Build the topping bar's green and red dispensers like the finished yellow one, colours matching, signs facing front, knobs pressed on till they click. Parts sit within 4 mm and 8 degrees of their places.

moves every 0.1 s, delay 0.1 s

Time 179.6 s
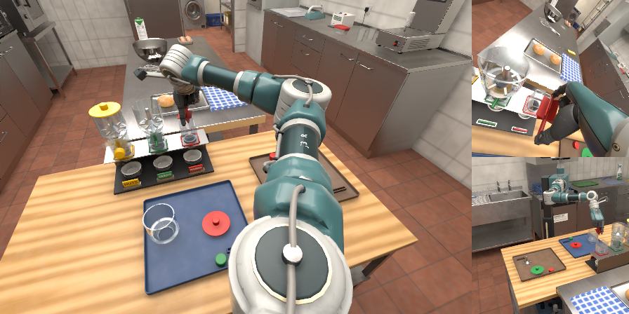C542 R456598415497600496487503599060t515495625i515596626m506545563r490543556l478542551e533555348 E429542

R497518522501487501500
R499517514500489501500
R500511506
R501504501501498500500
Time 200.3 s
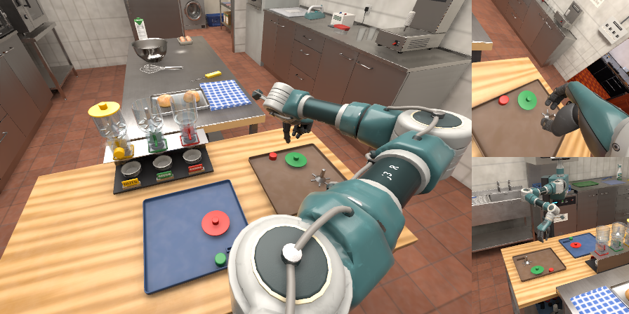C542 R552617403508600504575491565026t515526625i523567625m506566625r490541566l478539560e577556318 E429542

R546526491502514498500t500503499i500499500m501500500r500499500l501500500
R544525491502513498500t500506499i500498499m500499499r500500499l501501499
R541524492502513498500t501508498i500497499m500498499r500500497l500500497
R537523492502512498500t501509498i500496499m500496499l501500497e502520496
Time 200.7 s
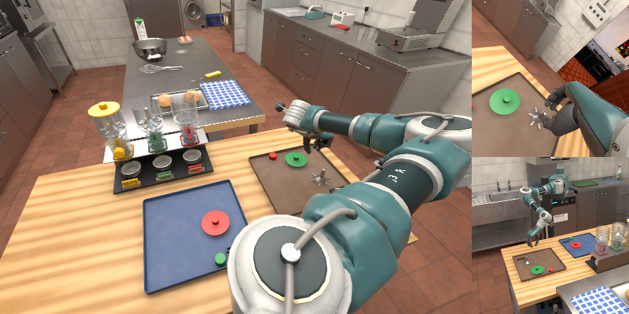C542 R571628400511599505586488549018t515531623i523564625m506565624r490540565l479539559e580556314 E429542

R532521494502511498500t500495501i500502501m500502501r500500502l500500501
R527519494501509498500r500500502l500500502
R520516496501508498500r500500502
R513514497501506499500r500500501l500500501
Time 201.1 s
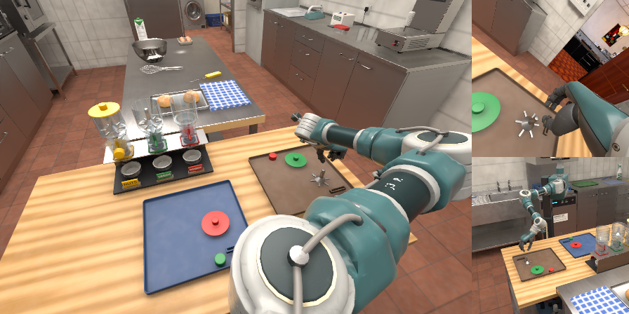C542 R585637398514599505592485535021t515530624i523565625m506565625r490540565l479539559e581561312 E429542

R506508498
Re498506502
R499499498500501500500
hold
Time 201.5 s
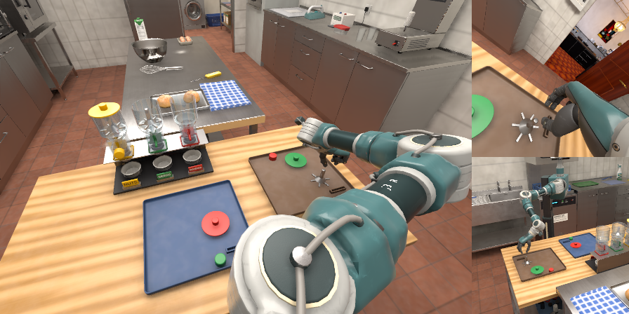C542 R588641397515599505594484531023t515528624i523565625m506566625r490540566l479539559e581564313 E429542

hold
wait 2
R498499500
R497499501
hold
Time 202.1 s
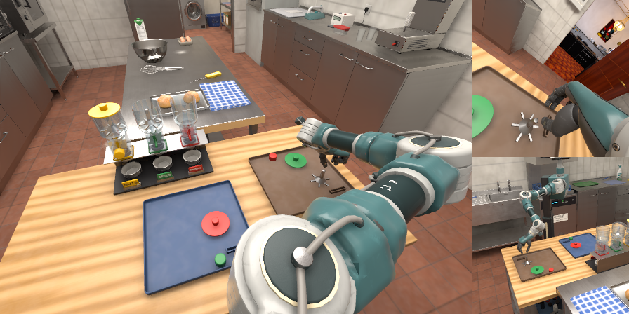C542 R588641397515599505594484530023t515528624i523565625m506566625r490540566l479539559e580564313 E429542

hold
hold
R497501499
R495503499
R494507499
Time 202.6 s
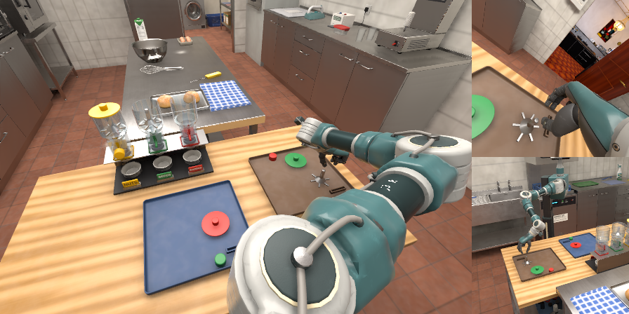C542 R587641398515599505594485530023t515528624i523565625m506566625r490540566l479539559e580564314 E429542

R494510499
R496514499
R497517499e495511504
R499516499
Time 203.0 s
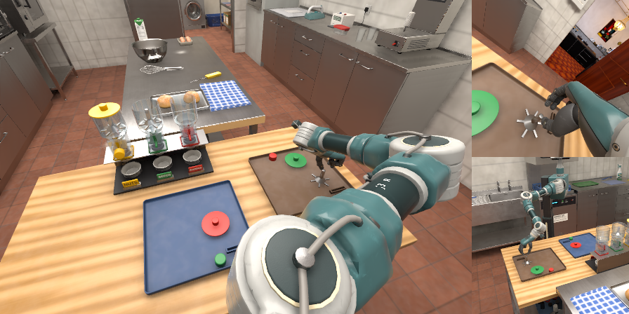C542 R585645398515599505594484530023t515528624i523565625m506566625r490540566l479539559e579566315 E429542

R499512499t500502500i500497500m500498500
R499507499t500504500i500495500m500496500
R499503499m500496500
R499501499t500503500i500495500m500496500
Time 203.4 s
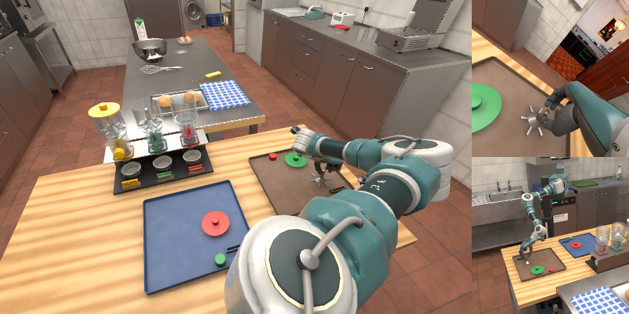C542 R585651397515599505594485530019t515530624i523563625m506564625r490540566l479539559e578568316 E429542

Rt500503500i500495500m500496500
Ri500495500m500496500
Rt499503500i500494500m500495500
Rt500498500i500499499m500495500
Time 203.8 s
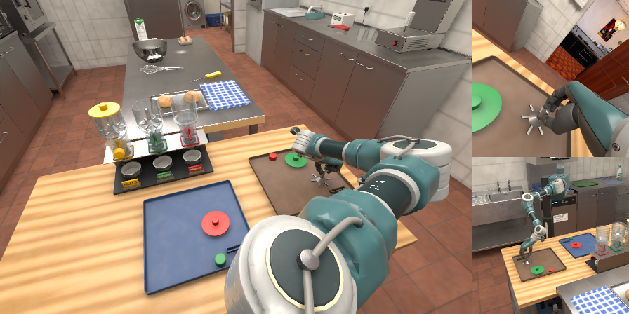C542 R585651397515599505594484530011t515533624i524558626m506559625r490540566l479539559e578568316 E429542

Rt500498500i500500499m500495500
Rm500495500
Rt500502500i500499500m500500499
Rt500507499i499497500m500499499r500500499l500500499
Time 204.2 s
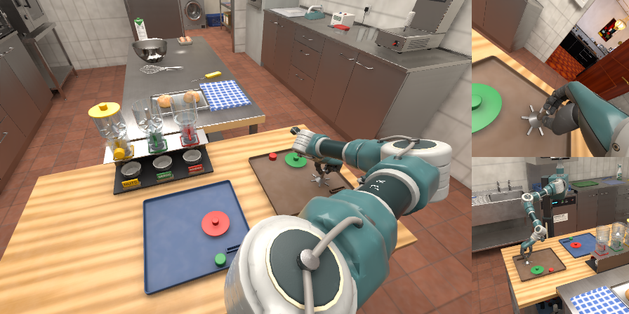C542 R585651397515599505594485530010t515531624i524557625m506553625r490540566l479539559e577568316 E429542

Rt501510498i499495499m500498498r500500497l501500497
Rt500505499i499497499m500499500r500500498l501500498
Rt501500500i500499499r500500501l500500501
Rt500497500i500501500m500501500
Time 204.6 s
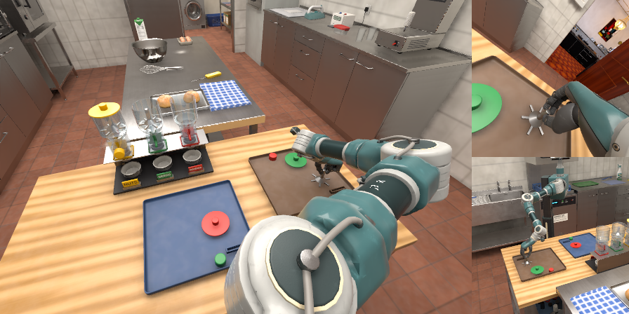C542 R585651397515599505594485530007t515533624i524557626m506553625r490540564l479539557e577568316 E429542

Rt500497500i500502500m500502500
Rt500496500i500502500m500503500
Ri500503500m500503500
Rt500499500i500504500m500506500
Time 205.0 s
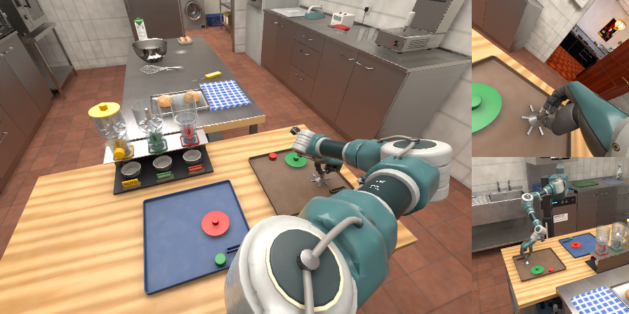C542 R585651397515599505594485530013t515530624i524559625m506555625r490540566l478539559e578568316 E429542

Rt500502500m500506501
hold
Rt500502500
R498499500m500501500
hold
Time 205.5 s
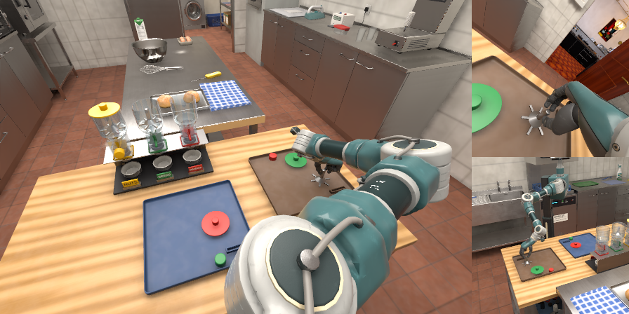C542 R585651397515599505594485530016t515531624i524562626m506562625r490540566l478539559e577568316 E429542

R498499501
Rt500503500i500497500m500497500
Rt500505500i500495500m500495500
Ri500494500m500495500
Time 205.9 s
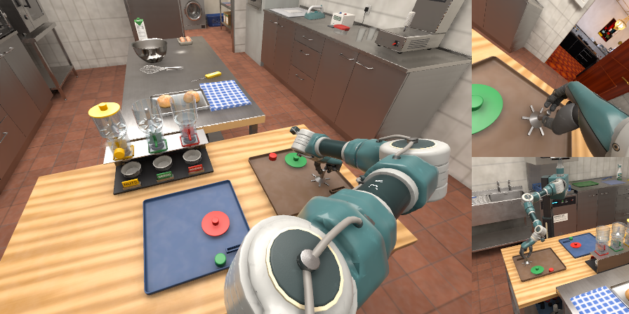C542 R585651398515599505594485530015t515531624i524562626m506562625r490540566l478539559e577568317 E429542

Rt500505500i500494500m500495500
Rt500499500i500494500m500499500
Rt500504499i499498499m500498499
Rt501509497i499497498m500496498r500500498l501500498
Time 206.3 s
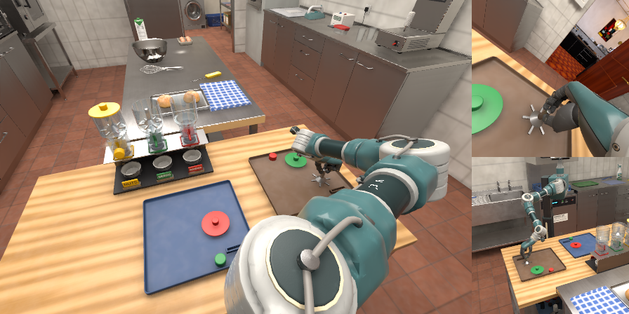C542 R585651398515599505594484530008t515534625i524556626m506557626r490540566l478539559e577568317 E429542

Rt501513496i499497498m500495498r500500497
Rt501509497i499497498m500496498l501501497
Rr500500497
Rr500500497l501500498
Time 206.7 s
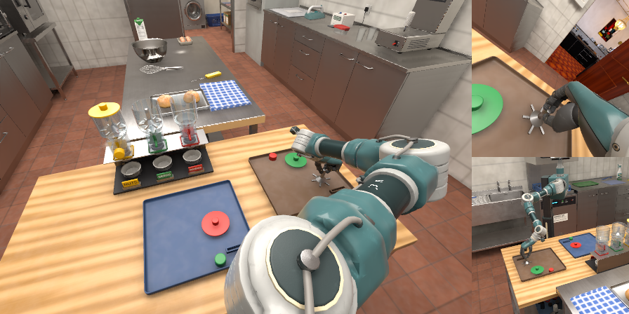C542 R585651398515599505594485530006t515536624i524556625m506557626r490540563l479539557e577568317 E429542

Ri499496499l500500498
Rr500500497l500500498
Rl500500498
R499500499t501509498r500501497l500501498
Rt501509497l500501498
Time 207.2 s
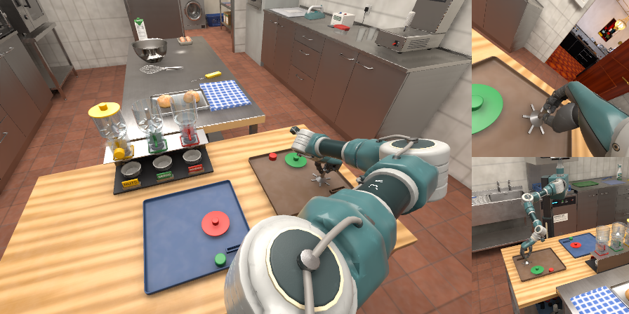C542 R585651398515599505594485530006t515536624i524557625m506557625r490540559l479540554e577568317 E429542

Ri499495498m499495497r500501498l500501498
Rr500501498
Rt501509497l500501499
R498497499t501510497m500495498r499501499
R498490499r499502499
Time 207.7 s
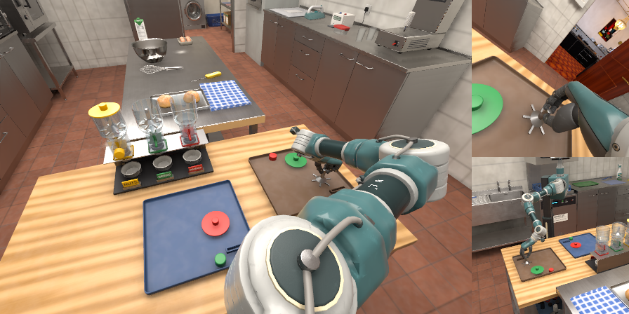C542 R585651398515599505594485530006t515536624i524556625m506557625r490542556l478541551e577568317 E429542

R497481499500499500500
R489475501500496500500e503492498
R478473504499493501500e501492500
R467471507498490502500e499492502
